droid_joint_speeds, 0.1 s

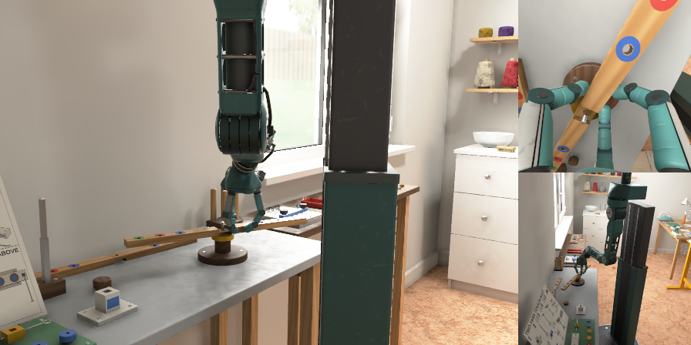R joints 89 0 89 28 -57 138, 135 -352 76, 4 0 -100, -57 82 -2, 32, tips 0 -33 152, 17 10 149, -18 10 149. Torso joints 811. Base. Camera -56 875 412, 11 -98 -16, -99 -12 1

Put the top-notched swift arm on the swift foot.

[-0.04, 0.02, 0.00, -0.10, -0.02, 0.12, 0.76, 0.000, -0.018, 0.004, 0.016, 0.009, 0.002, -0.017, 0.009, 0.003, 0.000, 0.000, 0.000, 0.00]
